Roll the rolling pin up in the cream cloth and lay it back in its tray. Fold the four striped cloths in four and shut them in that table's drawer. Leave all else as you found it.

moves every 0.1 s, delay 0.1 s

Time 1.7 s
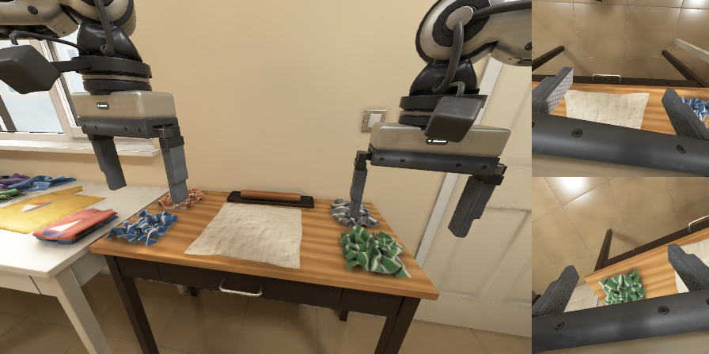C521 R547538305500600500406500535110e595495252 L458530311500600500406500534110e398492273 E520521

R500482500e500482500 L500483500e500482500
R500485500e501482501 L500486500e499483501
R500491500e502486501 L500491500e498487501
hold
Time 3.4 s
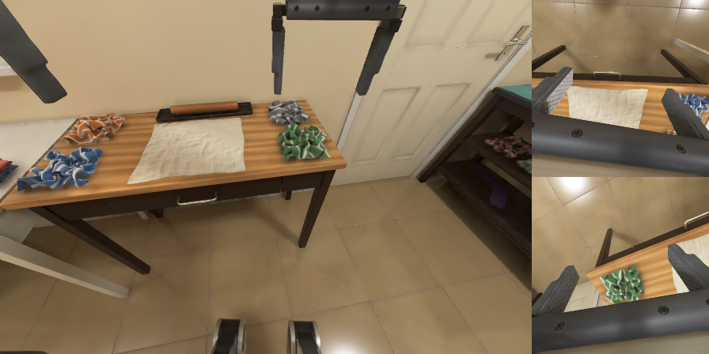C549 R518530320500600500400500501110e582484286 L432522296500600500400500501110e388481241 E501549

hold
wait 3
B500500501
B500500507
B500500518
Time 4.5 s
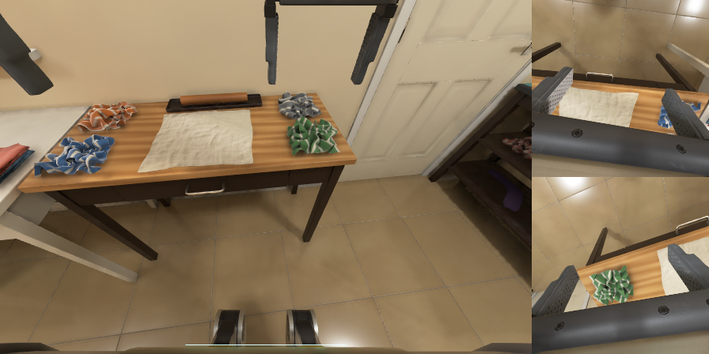C550 R517530320500600500400500500110e581484287 L431521295500600500400500500110e388481239 E500550

B500500568
B500500572
B500500574
B500500573
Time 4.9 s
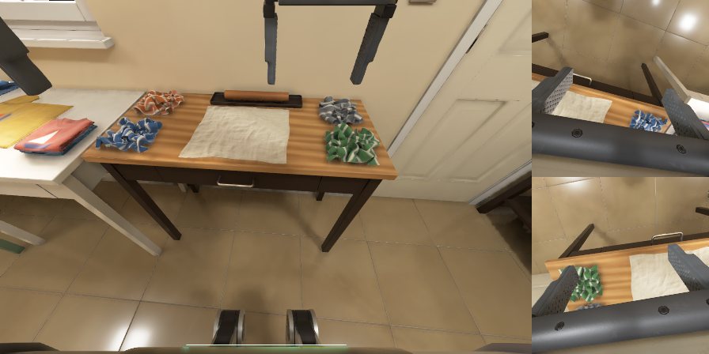C550 R517530321500600500400500500110e581484288 L431521295500600500400500500110e388481239 E500550

B500500570
B500500565
B500500557
B500500548
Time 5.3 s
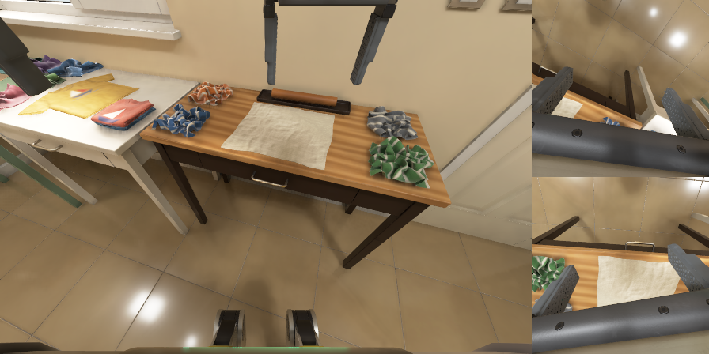C550 R517530321500600500400500500110e581484288 L431521295500600500400500500110e388481239 E500550

B500500537
B500500525
B500500511
R501500500 L501500501 B504500502
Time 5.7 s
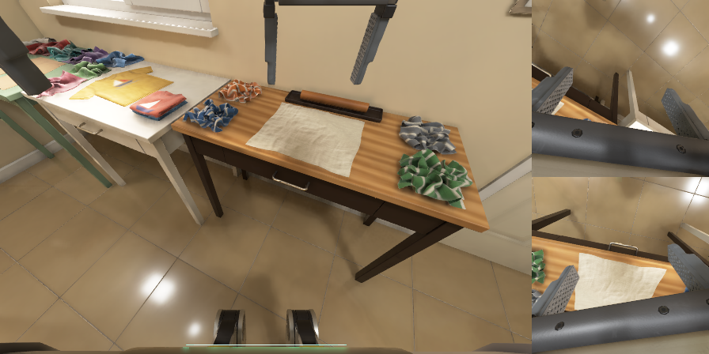C550 R517530321500600500400500500110e581484288 L431521295500600500400500500110e388481239 E500550

B512500499
B523500499
B534500500
B543500500
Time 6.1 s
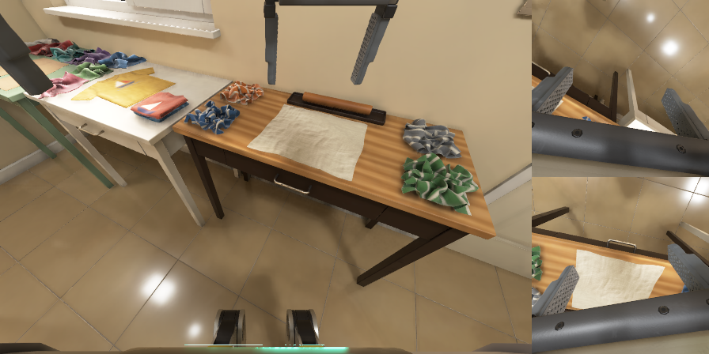C550 R517530321500600500400500500110e581484290 L431521295500600500400500500110e388481242 E500550

B550500500
B557500499
B562500499
B564500500
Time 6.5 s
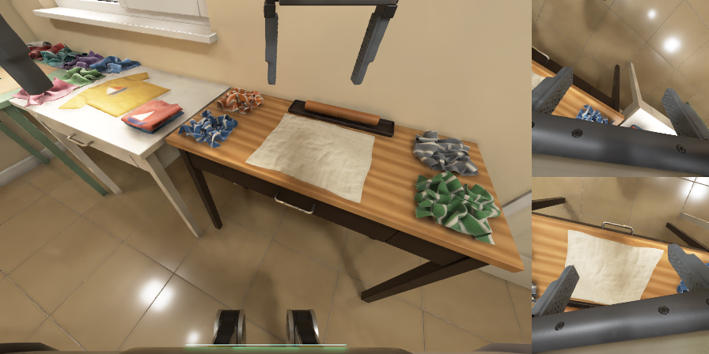C550 R517530321500600500400500500110e581484288 L431521295500600500400500500110e388481240 E500550

B565500500
B564500499
B562500499
B557500499
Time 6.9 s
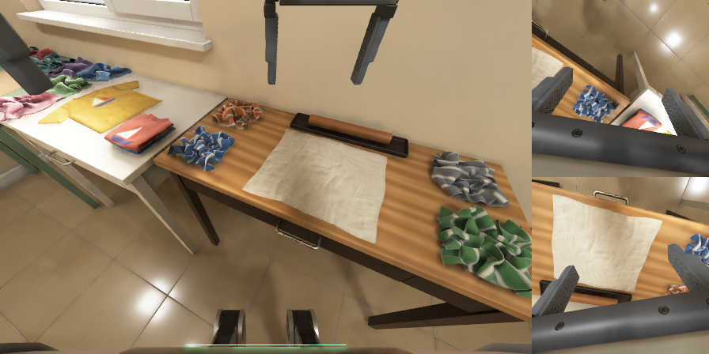C550 R517530320500600500400500500110e581484288 L431521295500600500400500500110e388481239 E500550

B551500500
B543500500
B534500500
B524500499
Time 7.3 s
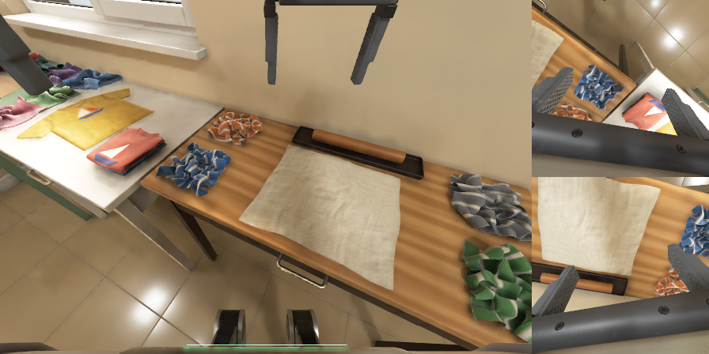C550 R517530320500600500400500500110e581484287 L431521295500600500400500500110e388481239 E500550

B514500500
B504500498
B500500488
B499500473
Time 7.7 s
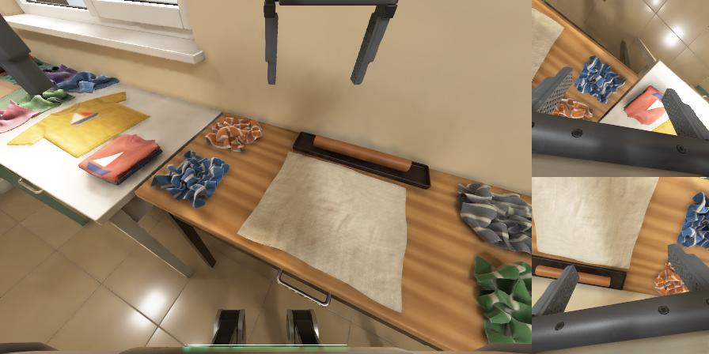C550 R517530320500600500400500500110e581484287 L431521295500600500400500500110e388481239 E500550

R502500501 L501500501 B500500458
B500500446
B501500437
L501500500 B501500432
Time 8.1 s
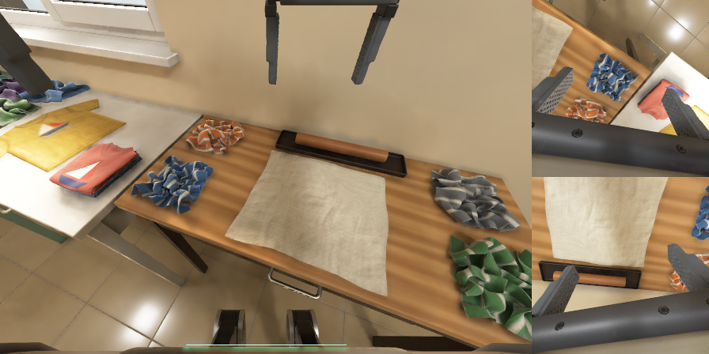C550 R518530321500600500400500500110e583484285 L432521295500600500400500500110e389481242 E500550

L501500501 B500500432
B500500435
B500500441
B500500451
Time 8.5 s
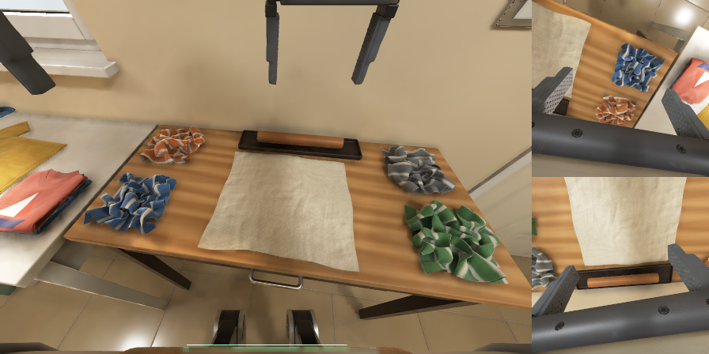C550 R518530321500600500400500500110e581484287 L432521295500600500400500500110e388480240 E500550

B500500464
L499500499 B500500480
hold
R499500500 L499500499
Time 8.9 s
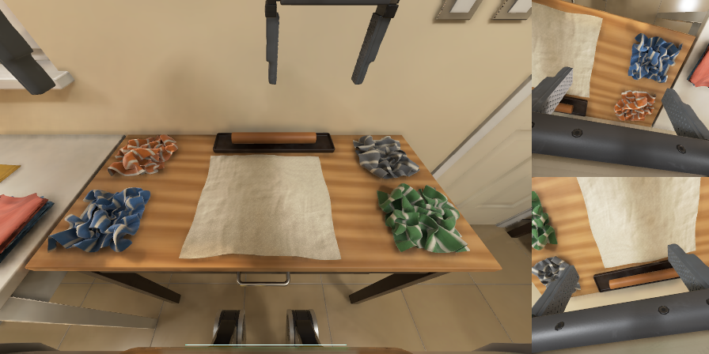C550 R517530321500600500400500500110e581484287 L432521295500600500400500500110e388480239 E500550

R499500500
hold
L500500500
hold
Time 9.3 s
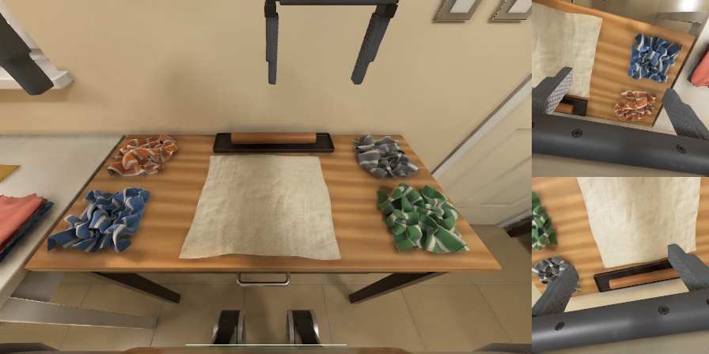C550 R517530321500600500400500500110e581484288 L432521295500600500400500500110e388481239 E500550

hold
R499504504500503501497
R499509508500506501493
R499512511500508502500
R498513512501509503497
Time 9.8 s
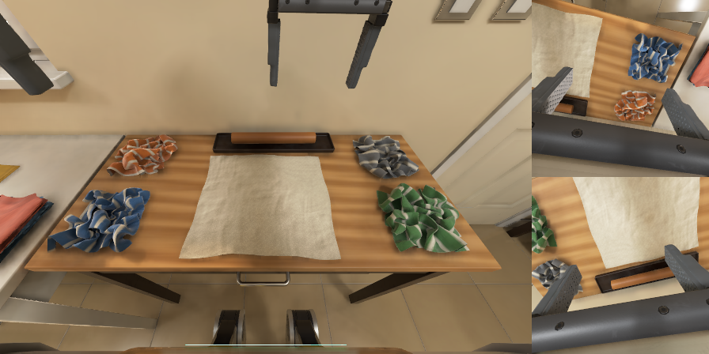C550 R517532323499600500400499506103e581485288 L431521295500600500400500500110e388481239 E500550

R498515513501510503500
R498517515500511503496
R497518517500512503500
R497519518501513503497
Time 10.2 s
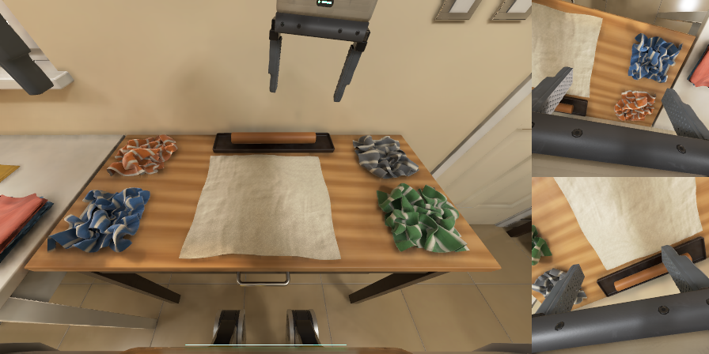C550 R516540330494600501403494524096e581489291 L432521295500600500400500500110e388481239 E500550

R497520519501514503500
R497521520501514504497
R497523521501515504500e497508506
R498523522501516504496e496508506
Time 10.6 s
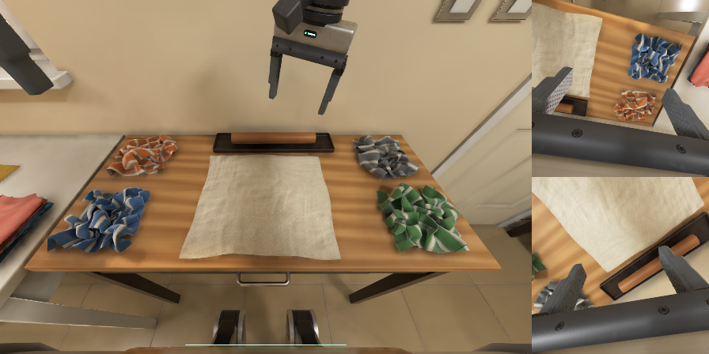C550 R515548338489599504410489542090e580493294 L432521295500600500400500500110e388481239 E500550

R497523522501516504500e496510507
R497524522501516504497
R497524523501516505500
R497525524501516505497
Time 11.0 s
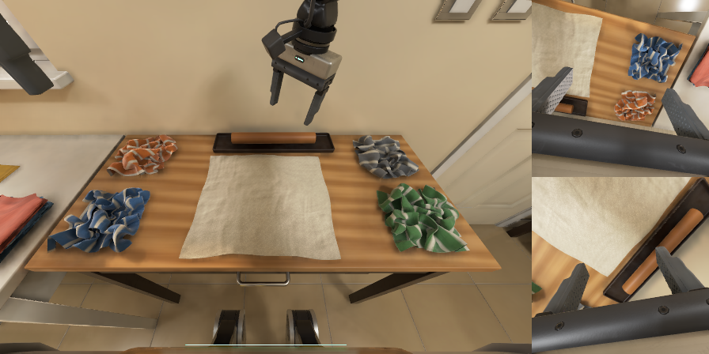C550 R513559348485599508424483563083e577497297 L432521295500600500400500500110e388481239 E500550

R497525523501517504500
R497524523501517504496
R497523523501516504500
R497524523501516504497
